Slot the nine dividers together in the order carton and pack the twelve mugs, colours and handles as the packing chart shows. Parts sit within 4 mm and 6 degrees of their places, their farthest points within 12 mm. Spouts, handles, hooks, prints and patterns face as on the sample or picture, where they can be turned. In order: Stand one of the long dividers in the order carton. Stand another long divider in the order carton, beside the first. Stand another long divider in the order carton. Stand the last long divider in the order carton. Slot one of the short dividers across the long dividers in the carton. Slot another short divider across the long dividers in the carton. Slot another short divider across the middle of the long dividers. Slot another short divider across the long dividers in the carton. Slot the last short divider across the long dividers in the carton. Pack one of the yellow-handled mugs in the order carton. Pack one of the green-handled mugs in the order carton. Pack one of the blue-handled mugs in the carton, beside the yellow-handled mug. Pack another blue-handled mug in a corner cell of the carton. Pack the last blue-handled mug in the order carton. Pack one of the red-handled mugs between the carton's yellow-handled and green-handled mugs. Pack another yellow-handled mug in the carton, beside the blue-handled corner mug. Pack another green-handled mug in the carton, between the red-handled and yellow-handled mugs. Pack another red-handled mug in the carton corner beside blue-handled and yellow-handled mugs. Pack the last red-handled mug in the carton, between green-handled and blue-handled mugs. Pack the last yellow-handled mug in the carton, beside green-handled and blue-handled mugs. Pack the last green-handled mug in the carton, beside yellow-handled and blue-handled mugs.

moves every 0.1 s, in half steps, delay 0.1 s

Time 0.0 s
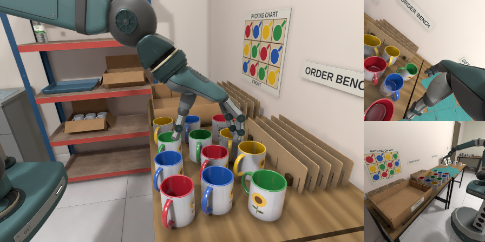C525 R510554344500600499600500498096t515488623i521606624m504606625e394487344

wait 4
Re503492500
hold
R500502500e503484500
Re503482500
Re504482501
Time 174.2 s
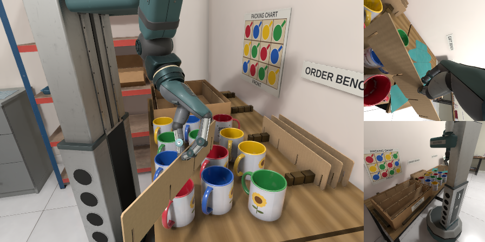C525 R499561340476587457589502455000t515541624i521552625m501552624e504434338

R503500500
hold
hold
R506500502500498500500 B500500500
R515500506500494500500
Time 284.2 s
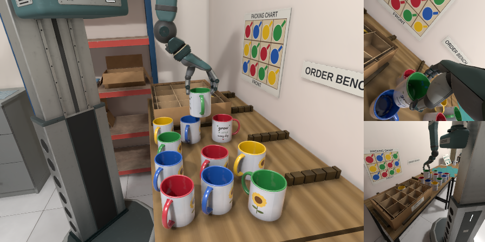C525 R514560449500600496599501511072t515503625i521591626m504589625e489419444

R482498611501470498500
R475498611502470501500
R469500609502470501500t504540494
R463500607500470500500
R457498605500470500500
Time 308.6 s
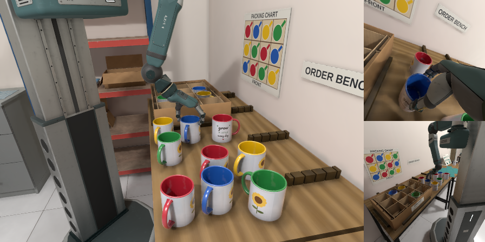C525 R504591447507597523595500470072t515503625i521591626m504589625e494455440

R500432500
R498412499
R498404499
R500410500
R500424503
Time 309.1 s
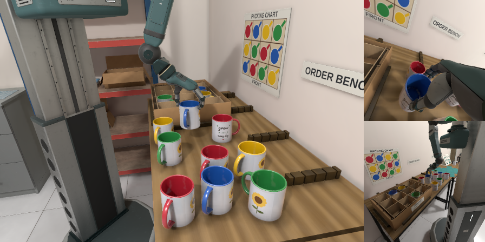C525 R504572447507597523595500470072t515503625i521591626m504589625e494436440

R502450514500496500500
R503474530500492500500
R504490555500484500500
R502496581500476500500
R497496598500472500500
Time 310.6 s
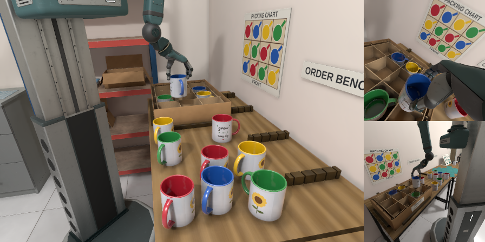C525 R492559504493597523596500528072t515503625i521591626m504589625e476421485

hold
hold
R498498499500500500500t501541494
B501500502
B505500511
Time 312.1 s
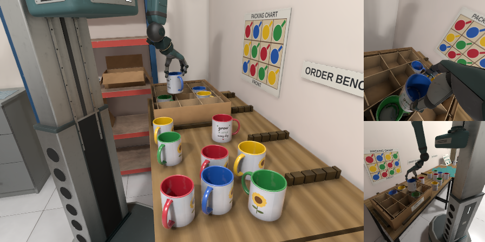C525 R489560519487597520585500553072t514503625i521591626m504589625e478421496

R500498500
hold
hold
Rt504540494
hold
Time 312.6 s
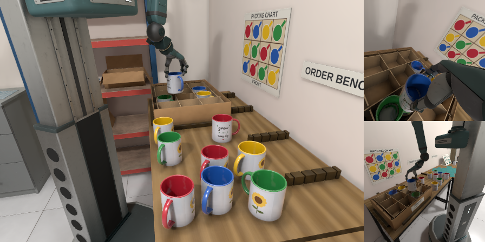C525 R488560519487597520585500553072t514503625i521591626m504589625e478421497

hold
R500498500 B500500500
R498498506500498500500
R497498518500496500500
R492498544500492500500
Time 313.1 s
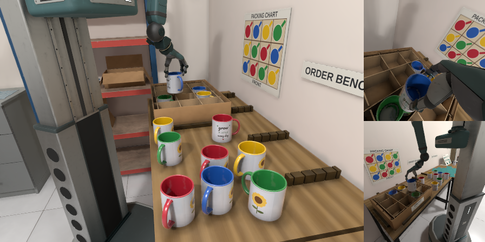C525 R488560520487597520585500553072t515503625i521591626m504589625e478421497

R488498570500486500500
R480500587500482500500
R473500597500482500500
R466500599502482501500
R461498600502480501500
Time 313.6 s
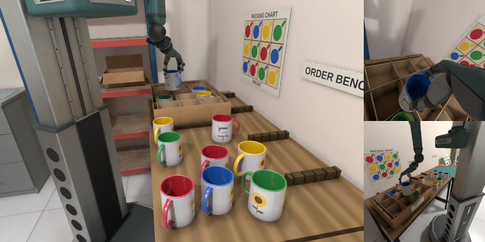C525 R484560539484597518577501564072t515503625i521591626m504589625e469422503

R453498600500480500500
R449498599500480500500
R448498591503482500500
R450498578503486500500
R462498551502490501500
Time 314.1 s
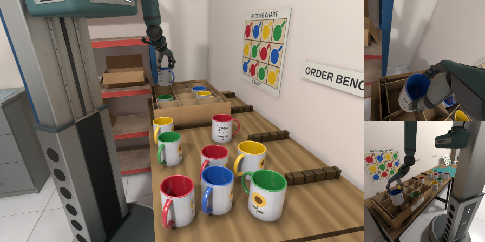C525 R470561567481597515563501578072t515503625i521591626m504589625e454426512

R478498526
R491498508500498500500
Rt501540494m501486499
hold
hold
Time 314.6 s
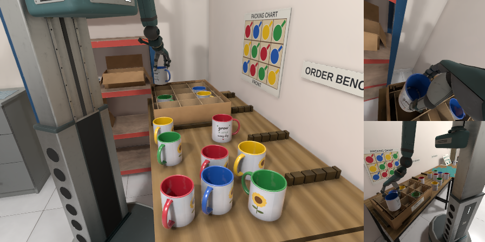C525 R466561573480597514560501580072t515503625i521591626m504589625e452427513

R500510500
R501524498501500498500
R500530497
R500530500
R500546500500500500500
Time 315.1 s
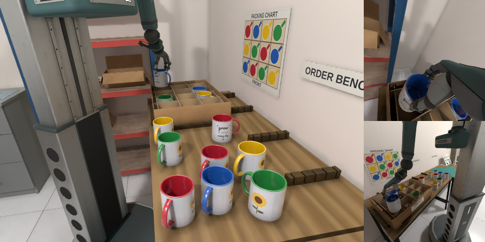C525 R466566573481597514560500580072t514503625i521591626m504589625e453433515

R500562497
R500570497
R500568500
R500556500
R501540498
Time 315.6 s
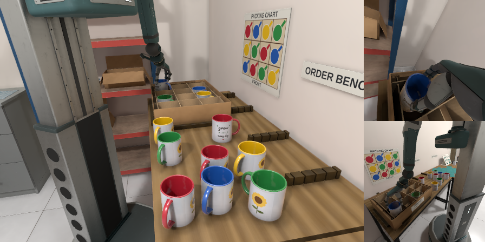C525 R466584573480597514560501580072t514503625i521591626m504589625e453451516

R501526498
R501518498t504540494
hold
hold
hold
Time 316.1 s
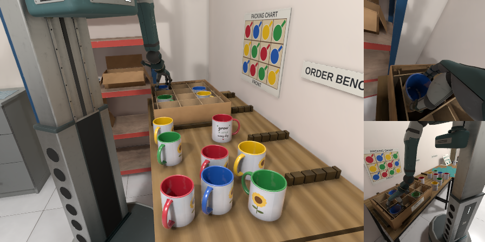C525 R466590573481597514560500580072t515503625i521591626m504589625e453455516

R498500499t502531497i499479499m501489499
Rt500511500i499493500m500496500
Rt500499500i500501500m500501500
R500500500t500497500i500503500m500503500
Rt500496500i500505500m500505500
hold
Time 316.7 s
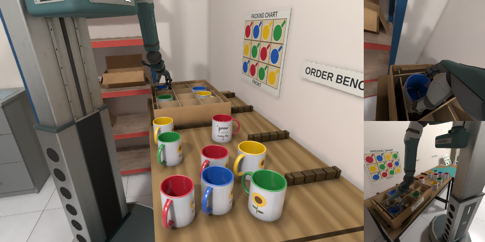C525 R466590573481597514560500580078t515499624i521593625m504591625e453455516

Ri500502500m500505500
hold
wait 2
R500482500i500501500
R500462500t500497500i500504500m500503500
R504442495
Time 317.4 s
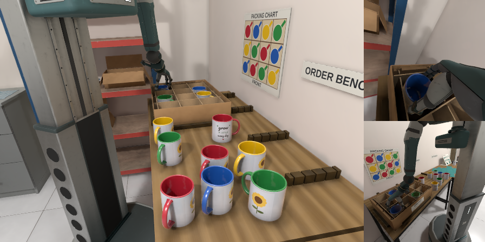C525 R466587573481597514560500580085t515497624i521597625m504597626e453451516

R511434486498502499500i500502500
R529454464498504499500t500499500
R548482441498508496500
R560496425496510495500
R566498414496512495500
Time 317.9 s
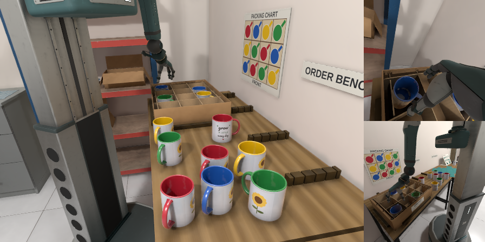C525 R472576565483598514563500578091t515494624i521600625m504600626e458440514

R562498406496514495500
R556496404496514495500
R551498404494512495500
R548498401494512495500
R543498402495512494500
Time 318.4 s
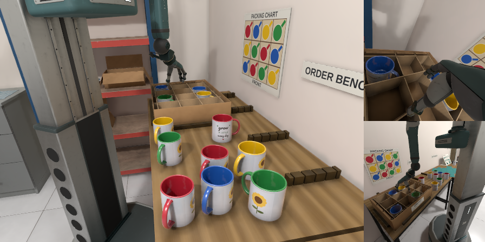C525 R488576541489599512572499570091t515493624i521600625m504600626e472437506

R537498403496512495500
R530498403495514496500
R524498403492512497500
R520498403494512495500
R514496404494512495500
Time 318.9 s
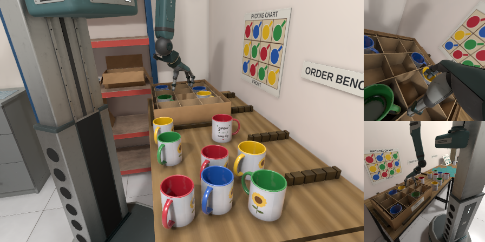C525 R497575515495599509579499561091t515493624i521600625m504600626e485435495

R506498405494512498500
R503498408494512498500
R499498417495512496500
R496498428495510496500
R497498450496506499500
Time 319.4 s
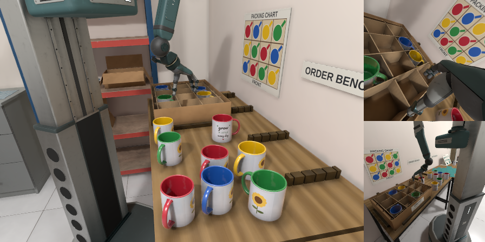C525 R499574490499600504586499551091t515493624i521600625m504600626e495437482

R497500473497504500500
R498500489
hold
hold
B500500499
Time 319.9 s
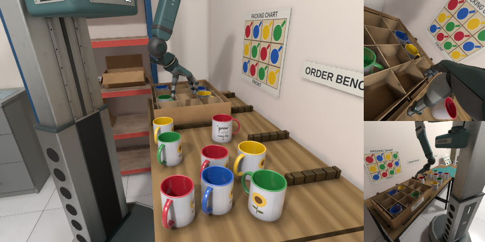C525 R499574483499600502588500548091t515493624i521600625m504600626e498437478

B502500492
B506500480
B511500464
R502502497 B515499451
R502500497 B517499440
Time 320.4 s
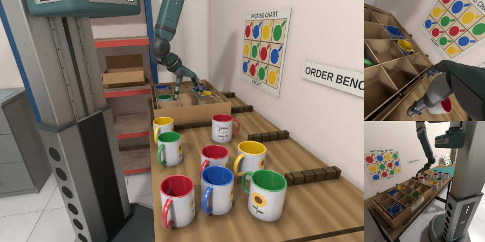C525 R505574475500600502591499541091t515493624i521600625m504600626e502437472

B519499434
R498500499 B521499429
B521498427
B521498429
B520499435
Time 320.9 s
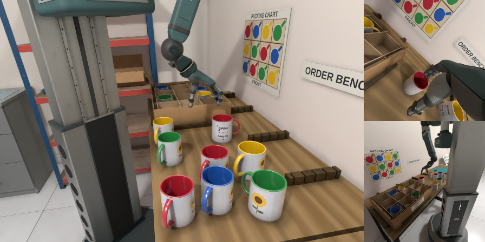C525 R521574440500600502599500514091t515493624i521600625m504600626e519437436

B517499444
B513499453
B510499466
B506500481
hold
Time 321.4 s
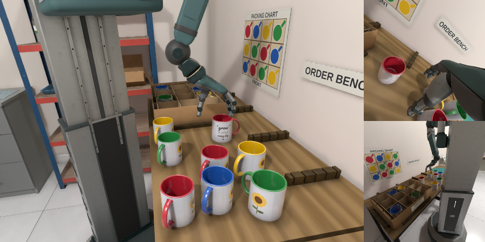C525 R525574421500600502600500498091t515493624i521600625m504600626e522437418

R500498503
hold
R500500500
hold
hold
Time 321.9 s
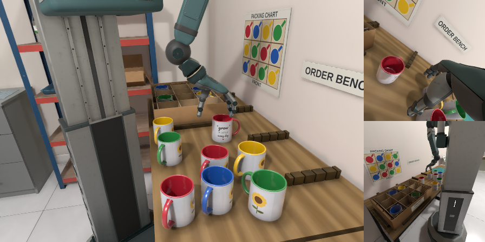C525 R525574421500600502600500498091t515493624i521600625m504600626e522437417

hold
R502500494500502500500
R503502482500504500500
R507504460500510500500
R509506437497518500500
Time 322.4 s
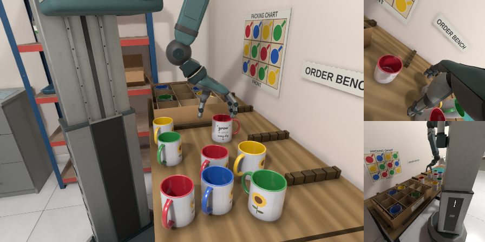C525 R526575418501600502600500496091t515493624i521600625m504600626e522437415

R509506417497522500500
R506506405497526500500
R499508400497526500500
R493508398497526500500
R486508398497526500500
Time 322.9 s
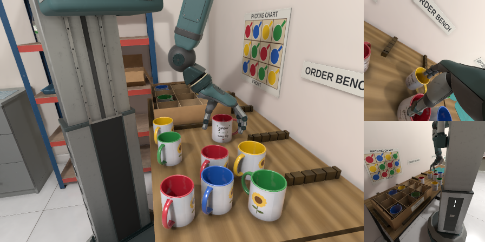C525 R528577392500600500596500471091t515493624i521600625m504600626e519438391

R481508399497526500500
R476506398497526500500
R471506399497526500500
R466506408497524500500
R466506422499520502500
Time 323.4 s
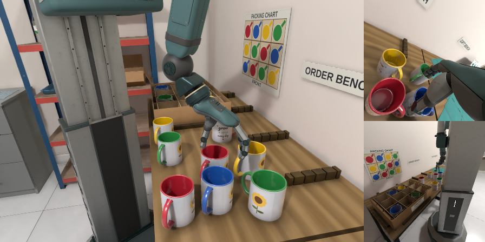C525 R522579368499600498587500450091t515493624i521600625m504600626e511439373

R476504448499514502500
R486502472
R491502488499502502500
R496500495
hold
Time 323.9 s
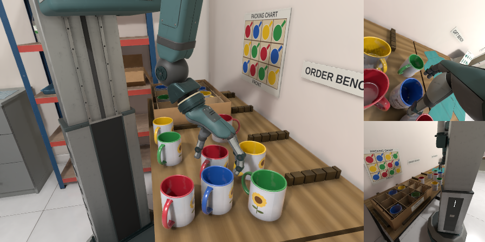C525 R518580358498600497582500443091t515493624i521600625m504600626e505440364

hold
R500518500
R500538500
R500544500
R500538500
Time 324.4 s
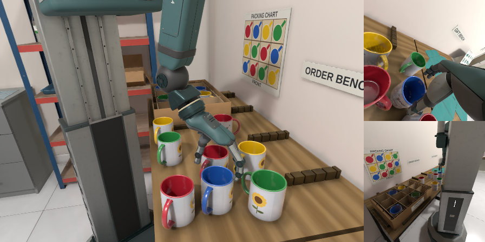C525 R518586358498600497582500443091t515493624i521600625m504600626e505446364

R500530500
R500520500
R500510500
hold
hold
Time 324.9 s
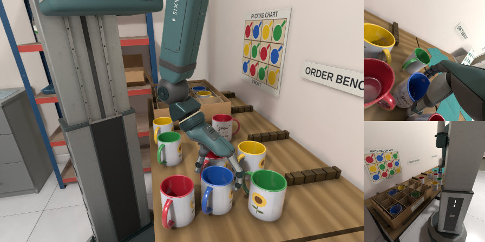C525 R518591358498600497582500443091t515493624i521600625m504600626e505451364

Rt500506500i500494500m500495500
Rt500512500i500488500m500489500
Rt500511500i500489500m500489500
Rt500510500i500495500m500490500
Rt501512501i500493501m500499500
Rt501528499i499483500m500495499
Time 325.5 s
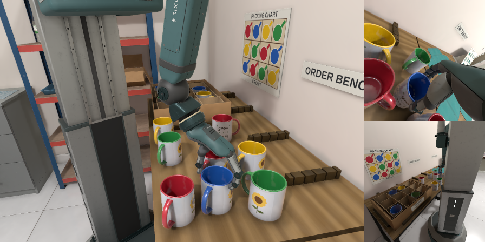C525 R518591358498600497582500443075t515501624i521592625m504590626e505451364

Rt502541496i499474499m500490499
hold
Rt502541493i499471497m500486498
hold
Rm501486498
hold
R500492500
R500480500
R500454500
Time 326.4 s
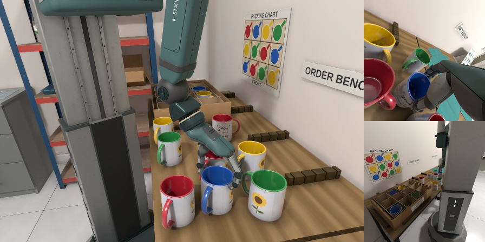C525 R518590358498600497582500443072t515504625i521592625m504590625e505451364

R500428500
R500410500
R500404500
R500412500
R502426501
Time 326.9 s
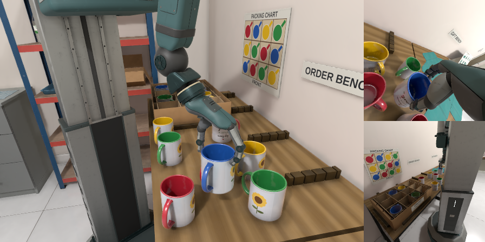C525 R518569358498600497582500443072t515504625i521592625m504590625e503427366

R510452513500496500500
R521476528500490500500
R536492552500482500500
R549496571500476500500
R551498585500472500500
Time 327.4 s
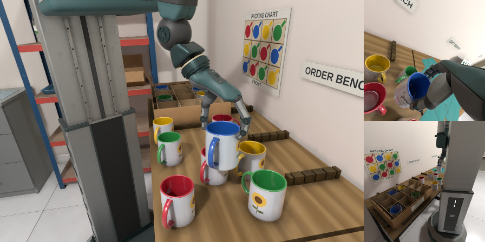C525 R523560364498600497586500449072t515504625i521592625m504590625e505420372

R550500594500470500500
R545500598500470500500
R539498601500470500500
R534498605501470498500
R530498607501470498500
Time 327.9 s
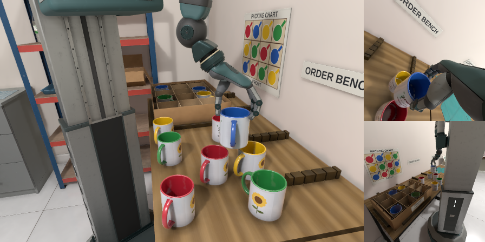C525 R535560389499600496597500475072t515504625i521592625m504590625e515420392

R523498609500470500500
R515498611500470500500
R508498610500470500500
R504498612500470500500
R497498612501470498500
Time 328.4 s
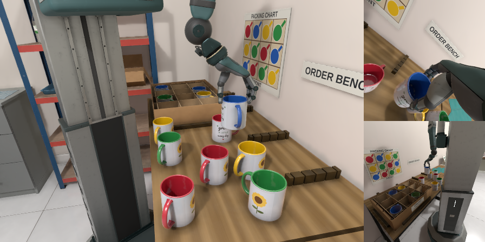C525 R540560420500600496600500507072t515504625i521592625m504590625e518420419

R491498613501470498500
R484498612502470501500
R478498611502470501500t504540494
R472498609500470500500
R465498608500470500500
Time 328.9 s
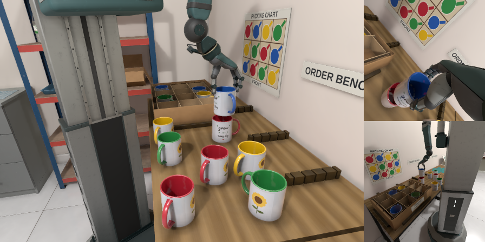C525 R536561450501600496594500535072t515503625i521592625m504590625e514420442

R457498605503470500500
R451498603503470500500
R445498601502470501500
R440498598502470501500t501541494
R434498596500470500500
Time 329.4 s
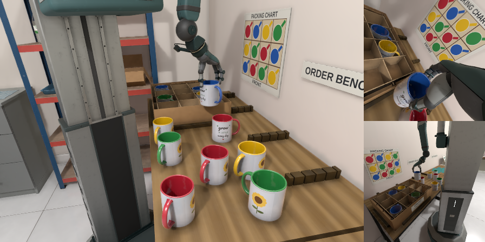C525 R525561474502600496582500558072t516503625i521592625m504590625e506420459

R431498590500470500500
R430498580502472501500
R436498570502476501500
R453498547502484501500
R474498525502492501500
